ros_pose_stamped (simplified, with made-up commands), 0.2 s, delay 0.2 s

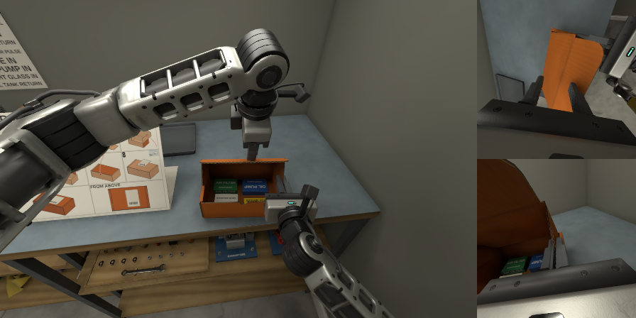R 484 -117 968, 99 1 -13, 1 -100 -1, 2. L 483 -29 1090, 35 2 -94, -94 -4 -35, 49. Base. Head 0 41. Camera 124 0 1361, 75 0 -66, 0 -100 0
right_pose: {position: {x: 0.4837, y: -0.1168, z: 0.9682}, orientation: {x: -0.752, y: 0.001, z: -0.659, w: 0.009}}
right_gripper: {position: 0.0021}
left_pose: {position: {x: 0.4834, y: -0.0287, z: 1.0901}, orientation: {x: -0.712, y: 0.680, z: -0.121, w: 0.128}}
left_gripper: {position: 0.0495}
base: {forward: 0.0000, left: 0.0000, turn_left: 0.000}
head: {pan: -0.002, tilt: 0.721}

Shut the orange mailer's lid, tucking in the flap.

right_pose: {position: {x: 0.4844, y: -0.1172, z: 0.9685}, orientation: {x: -0.754, y: 0.002, z: -0.656, w: 0.008}}
right_gripper: {position: 0.0000}
left_pose: {position: {x: 0.4732, y: -0.0290, z: 1.0540}, orientation: {x: -0.712, y: 0.680, z: -0.119, w: 0.125}}
left_gripper: {position: 0.0501}
